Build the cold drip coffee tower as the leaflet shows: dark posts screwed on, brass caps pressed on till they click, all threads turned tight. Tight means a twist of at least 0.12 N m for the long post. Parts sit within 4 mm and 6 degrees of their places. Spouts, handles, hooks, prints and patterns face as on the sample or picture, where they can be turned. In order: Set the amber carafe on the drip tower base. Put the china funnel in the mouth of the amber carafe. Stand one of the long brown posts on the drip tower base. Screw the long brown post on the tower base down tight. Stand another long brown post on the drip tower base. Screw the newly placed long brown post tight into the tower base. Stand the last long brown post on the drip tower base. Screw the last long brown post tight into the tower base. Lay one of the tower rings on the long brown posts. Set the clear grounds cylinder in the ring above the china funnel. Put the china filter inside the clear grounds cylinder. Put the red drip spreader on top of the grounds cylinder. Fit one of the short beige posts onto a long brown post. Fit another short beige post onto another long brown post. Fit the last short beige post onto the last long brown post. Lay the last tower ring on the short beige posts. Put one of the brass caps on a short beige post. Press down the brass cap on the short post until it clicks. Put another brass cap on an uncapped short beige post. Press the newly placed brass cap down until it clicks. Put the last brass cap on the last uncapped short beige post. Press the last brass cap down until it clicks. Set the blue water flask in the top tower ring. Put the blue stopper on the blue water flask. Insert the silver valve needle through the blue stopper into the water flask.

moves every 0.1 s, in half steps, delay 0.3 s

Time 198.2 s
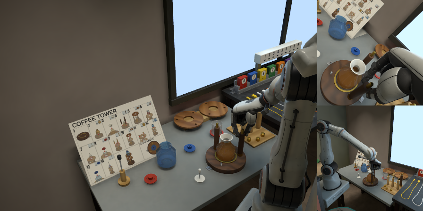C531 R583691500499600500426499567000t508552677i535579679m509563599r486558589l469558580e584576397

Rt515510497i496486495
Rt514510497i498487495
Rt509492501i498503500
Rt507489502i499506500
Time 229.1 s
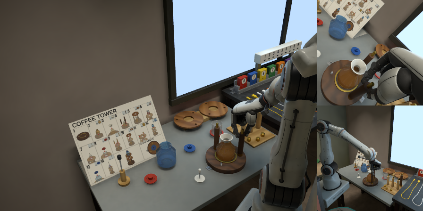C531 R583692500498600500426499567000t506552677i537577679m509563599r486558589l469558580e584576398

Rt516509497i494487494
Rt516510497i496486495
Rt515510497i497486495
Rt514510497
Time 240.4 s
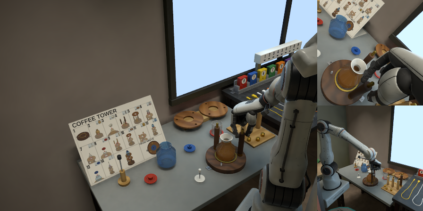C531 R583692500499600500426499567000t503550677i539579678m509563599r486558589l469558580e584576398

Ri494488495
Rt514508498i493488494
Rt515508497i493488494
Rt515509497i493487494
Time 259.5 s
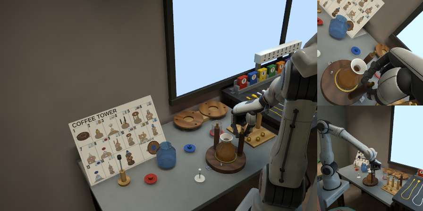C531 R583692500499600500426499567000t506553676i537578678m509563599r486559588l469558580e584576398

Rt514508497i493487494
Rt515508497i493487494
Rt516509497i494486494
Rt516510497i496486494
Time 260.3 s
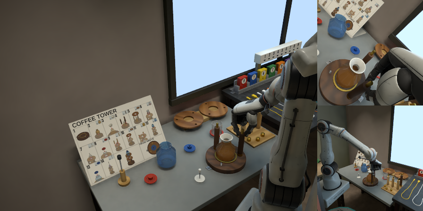C531 R584693501499600500426499567000t512551675i524580678m509563599r486559588l469558580e585576399

Rt499496500i503504499
Rt491500500i509500500
Rt485505500i513496500
Rt486509500i514492500
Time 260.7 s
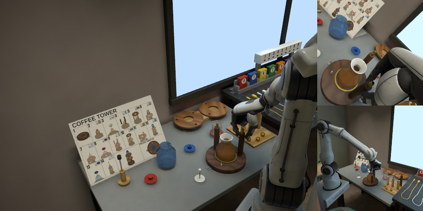C531 R583692500499600500426499567013t520540676i523586678m509563599r486559588l469558580e585576398

Rt493509500i507492500
Rt503511499i499489498
Rt510513499i493486496
Rt512513498i492484495
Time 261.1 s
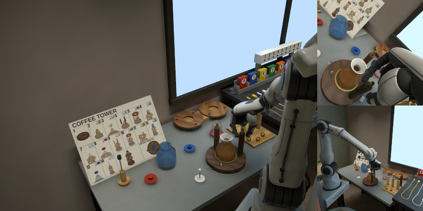C531 R583692500499600500426499567005t504546676i539581678m509563599r486559588l469558580e584576398

Rt512507500i493488496
Rt513507499
Rt514507498i494488494
Rt514508497i493488494
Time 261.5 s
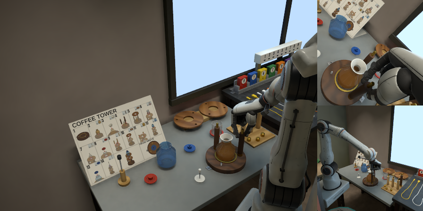C531 R583692500499600500426499567000t507552676i537577679m509563599r486559588l469558580e584576398

Rt515509497i493487494
Rt515509497i493487494
Rt515510497i495486494
Rt515510497
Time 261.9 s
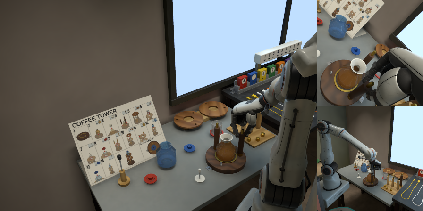C531 R583692500499600500426499567000t509551675i532580679m509563599r486559588l469558580e585576398

Rt514510497i499487495
Rt508491502i498504501
Rt507488502i499508501
Rt505489502i501507501
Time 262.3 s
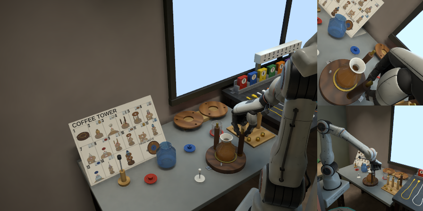C531 R584693501499600500426499567000t513551675i524580678m509563599r486559588l469558580e585576399

Rt496497500i507502500
Rt488503500i513497500
Rt485508500i514493500
Rt489509500i510492500
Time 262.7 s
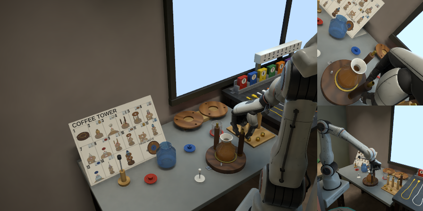C531 R583692500499600500426499567014t519540677i524587678m509563599r486559588l469558580e585576398

Rt499510499i502491498
Rt508512499i495487497
Rt512514498i492484495
Rt512508500i493487496
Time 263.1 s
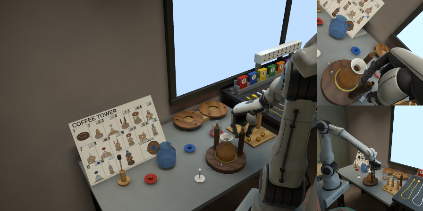C531 R583692500499600500426499567003t503547677i540579679m509563599r486559588l469558580e584576398

Rt512507499i493488495
Rt513508498
Rt514508498i493488494
Rt515509497i493487494
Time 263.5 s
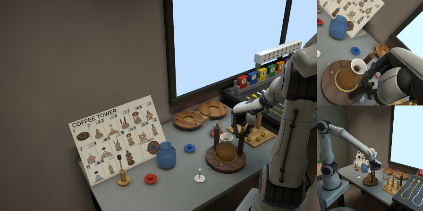C531 R583692500498600500426499567000t507552677i537577679m509563599r486559588l469558580e584576398

Rt515509497i493487494
Rt516510497i495486494
Ri496486494
Rt514510497
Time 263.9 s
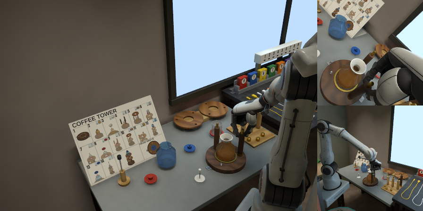C531 R583692501499600500426499567000t510550676i530581679m509563599r486559588l469558580e585576398

R497498492t508492501i497503500
Rt507489501i499507500
Rt507489501i500507500
Rt498496500i504504500
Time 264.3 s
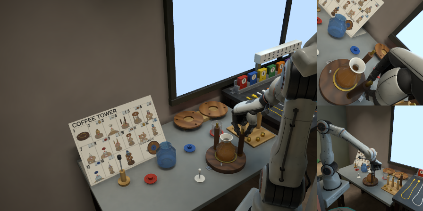C531 R584693501499600500426499567000t513551675i523580677m509563599r486559588l469558580e585576399

Rt490501500i510499500
Rt485507500i514494500
Rt487509500i513492500
Rt495510500i506492500
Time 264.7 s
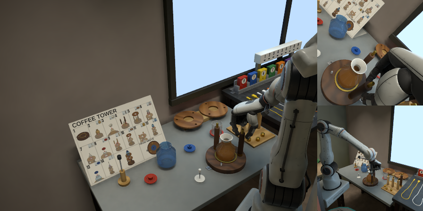C531 R583692500499600500426499567015t518539676i525587678m509563599r486559588l469558580e584576398

Rt504511500i497489498
Rt511514499i492485496
Rt513508500
Rt513507499i494488496
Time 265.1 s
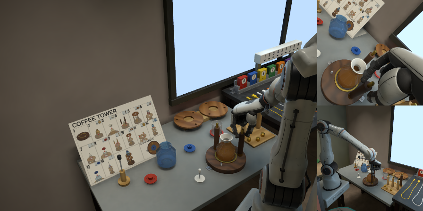C531 R583692500499600500426499567000t504549676i540579678m509563599r486559588l469558580e584576398

Ri494488495
Rt514508498i494488495
Rt514508497i493488494
Rt515509497i493487494
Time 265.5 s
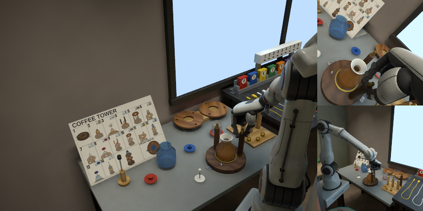C531 R583692500499600500426499567000t507551677i536578679m509563599r486559588l469558580e584576398

Rt516509497i494486494
Rt515510497i495486494
Rt515510497
Rt509493501i497502500
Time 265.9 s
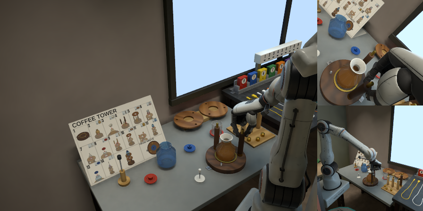C531 R583693501499600500426499567000t510551675i529581679m509563599r486559588l469558580e585576398

Rt508490501i499505500
Rt507489501i500507500
Rt500496500i502504500
Rt493500500i508501500
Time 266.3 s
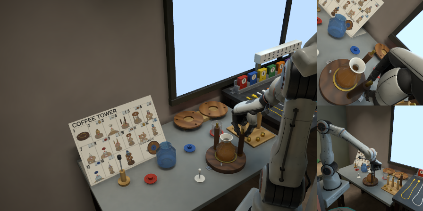C531 R584692501499600500426499567005t516546676i523582678m509563599r486559588l469558580e585576399

Rt486504500i513497500
Rt485508500i514493500
Rt491509500i509492500
Rt501511500i501490499
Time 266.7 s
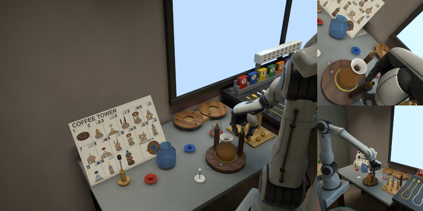C531 R583692500499600500426499567014t515540676i529586678m509563599r486559588l469558580e584576398

Rt509513499i494486496
Rt512514498i491484495
Rt513507500i493488496
Rt513507499i494488495
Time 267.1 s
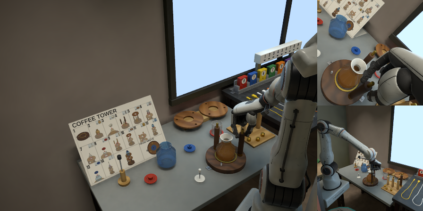C531 R583692500499600500426499567000t505551676i540577678m509563599r486559588l469558580e584576398

Rt514507499i494488495
Rt515508497i493488494
Rt515508497i493487494
Rt515509497i493487494
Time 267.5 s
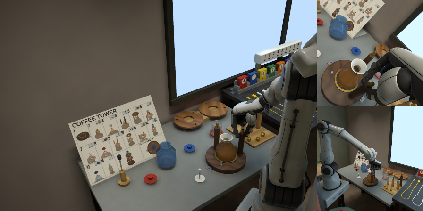C531 R583692500499600500426499567000t507552676i536578679m509563599r486559588l469558580e584576398

Rt515510497i494486494
Rt515510497
Rt515510497i499487495
Rt510507498i501489496
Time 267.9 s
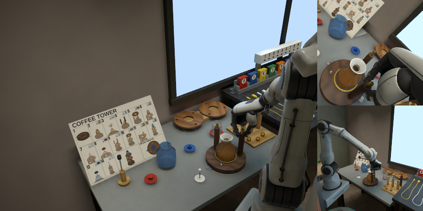C531 R583693501499600500426499567000t511551675i527581678m509563599r486559588l469558580e585576398

Rt508497501i500499499
Rt507488502i499507501
Ri499507501
Ri500505500
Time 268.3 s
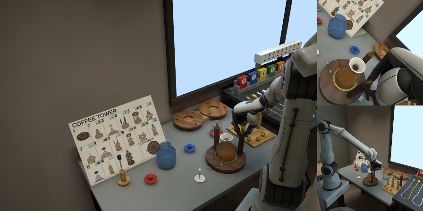C531 R584693501499600500426499567000t513551675i523580678m509563599r486559588l469558580e585576399

Rt501498500
hold
Rt500501500i500499500
Ri499502500m500499502r500500501
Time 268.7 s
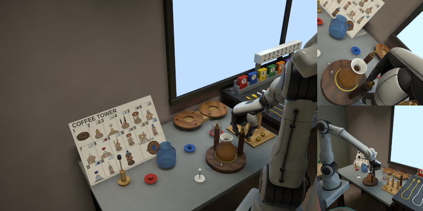C531 R583692500499600500426499567014t520540676i523587678m509563599r486559588l469558580e584576398

Rt501503500i499504500m500498506r500500503l501498503
Rt501502500l501498504
R500498497i499502500m500500503r500500503
R500492494500500497500m500501501r500499502
R500488492l501499501
R500492494501500499500r500499501
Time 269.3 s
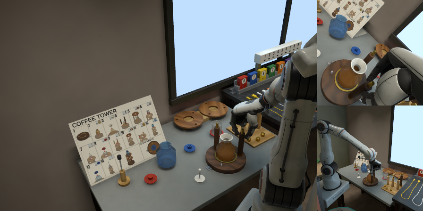C531 R583692500499600500426499567014t521541677i522590678m509561604r486559591l469556583e584576398

R500498497r500499501
hold
hold
Rt500504500i500497500
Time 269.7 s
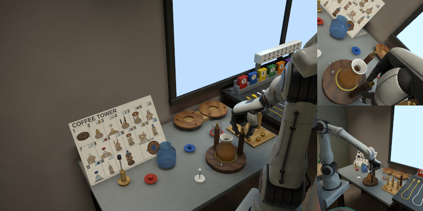C531 R583691499500600500426500567014t521542676i522591678m509562605r486558593l470555585e584576395

Rt500505500i500496500
Ri500496500
Rt500499500i500499500
Rt501507498i501494498m500500499r500500499l500501499
Rt501516495i502485495m500500496r500500496l500500497
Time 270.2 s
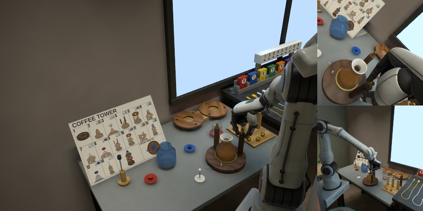C531 R583691499500600500426500567010t521545677i522588678m509562605r486557593l470555585e584576395

Rt502525492i504477492m500499495l501500496
Rm500500495r500500496l501501496
Rm500500495r500500496l501501496
Rm500500496r500500496l501501496
Rm500500496r500501496l500501497
Rm500500496r499501496l500501497
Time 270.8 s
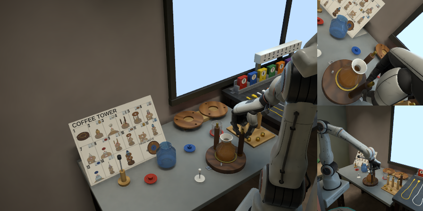C531 R584691499500600500426500567007t521546676i522586677m509562600r486557589l470556581e584576395

Rm500500496r499501496l500501497
R499498499500502500500m500500496r499501496l500501497
R499498499500510500500
R500498500500516500500t503523492m500501497r500502498l500501498
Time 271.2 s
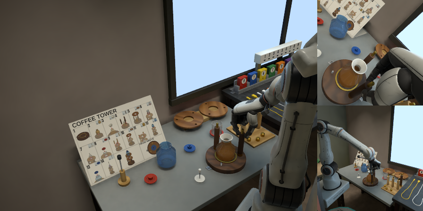C531 R584691499500600500426500567007t521547676i522587677m510562595r486558584l470557576e584576395

R500498500500520500500
R500498500500522500500
R500498500501520499500
R500498500501520499500
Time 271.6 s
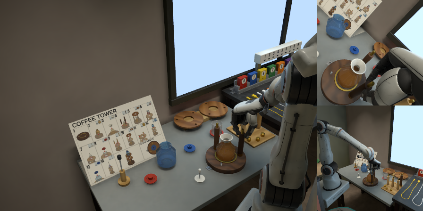C531 R584691499500600500430500572007t521547676i523586677m510563590r486559580l469559573e583576393

R500498500501520499500
R499498501501520499500t508523492m499501500r499501499
R500498500500520500500
R501498501500518500500
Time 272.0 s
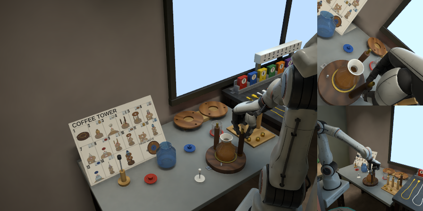C531 R583691499500600500442500582007t518547676i523586677m510563589r486560580l469559572e582576389

hold
R499498499500504497500
Rt509524493r500501500
hold
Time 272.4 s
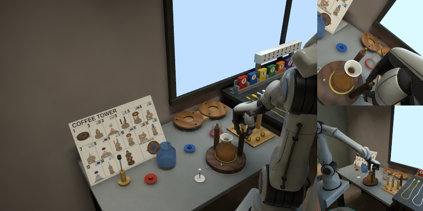C531 R583691499499600500455500589007t518546676i523586677m509564589r485561579l469559572e581576385

hold
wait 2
Rt510524492
hold
hold
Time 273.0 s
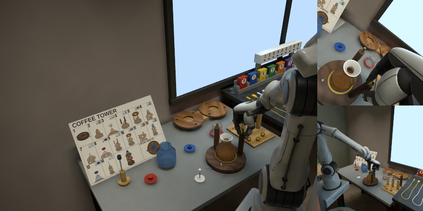C531 R584691499501600500456500590007t519547676i523586677m509564589r486561579l469559572e581577384

R500500500
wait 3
Rt507518494i501485495
Rt502506499i500495499
Rt500499500i500501500
Rt500499500i501501500
R497500497t500499500i500502500
Rt501498500i500502500
Rt501494500i500506500m500499502r500499502l500499502
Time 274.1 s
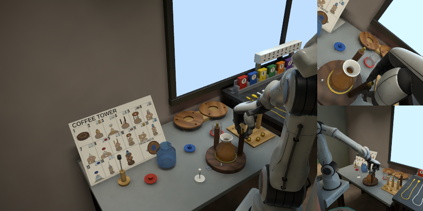C531 R584691499501600500456500590009t520545676i522587678m509564589r486561579l469559572e581577384

Rt501492500i499508500m500501505r500500505
Rt501494500i499506500m500500507r500498505l501498507
Rm500496508r500497509l501499504
Rm500498509l502497505
